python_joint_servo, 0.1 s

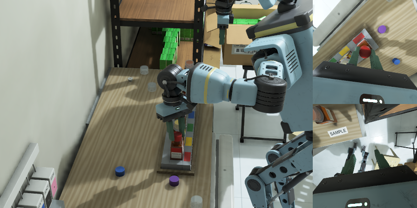R joints 139 15 -91 106 -69 89 -119, 398 -4 180, -1 0 -100, 50 -86 0, 56. L joints 94 122 -66 110 97 -98 147, 193 646 136, -18 7 -98, 39 92 0, 31. Torso joints 386. Base. Camera -514 1706 1102, 50 -67 -55, -80 -59 -1
right.servo_j([2.431, 0.267, -1.585, 1.858, -1.206, 1.553, -2.084])
right.gripper.move(0.056)
left.servo_j([1.640, 2.132, -1.154, 1.911, 1.694, -1.705, 2.561])
left.gripper.move(0.031)
torso.move(0.386)
base.move(0.000, 0.000, 0.000)

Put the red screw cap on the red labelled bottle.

left.servo_j([1.639, 2.132, -1.163, 1.914, 1.690, -1.695, 2.562])
left.gripper.move(0.025)
